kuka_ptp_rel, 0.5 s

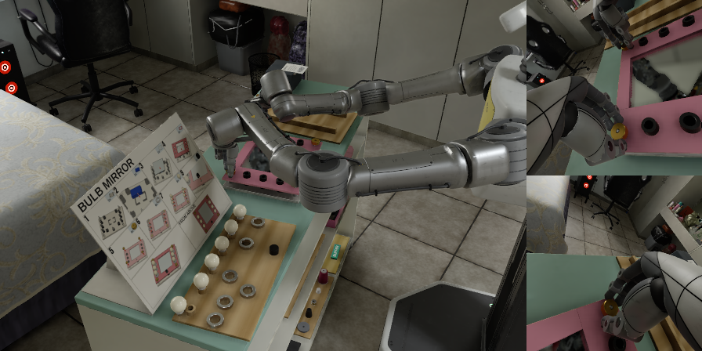R joints 65 13 -45 69 16 -109 91, 777 -82 880, 0 -1 -100, 68 -73 1, 23, tips 15 31 134, 26 70 136, 6 70 136, -11 47 60. L joints 75 47 -68 78 98 -54 -20, 771 149 880, -1 1 -100, -48 87 1, 22, tips 16 -32 134, 26 -71 136, 7 -70 136, -11 -47 60. Torso joints 633. Base. Camera 242 1255 1740, 29 -76 -59, -93 -36 -1

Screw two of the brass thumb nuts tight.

R: PTP_REL {A1 -4.72, A2 13.11, A3 -0.03, A4 15.26, A5 16.52, A6 24.50, A7 -39.12}
R: GRIP(24.0)
R: SET_index({index_x -0.4, index_y 1.1, index_z -0.4})
R: SET_middle({middle_x 0.0, middle_y 2.9, middle_z -0.5})
L: PTP_REL {A1 -1.90, A2 -0.51, A3 -4.40, A4 13.36, A5 -43.11, A6 -12.06, A7 76.18}
L: GRIP(27.1)
L: SET_thumb({thumb_x 0.1, thumb_y 1.2, thumb_z 0.3})
L: SET_index({index_x -0.8, index_y -2.5, index_z -0.8})
L: SET_middle({middle_x 0.0, middle_y -2.4, middle_z -0.6})
L: SET_ring({ring_x 0.0, ring_y 1.0, ring_z 2.5})
SET_torso({t1 -2.0})
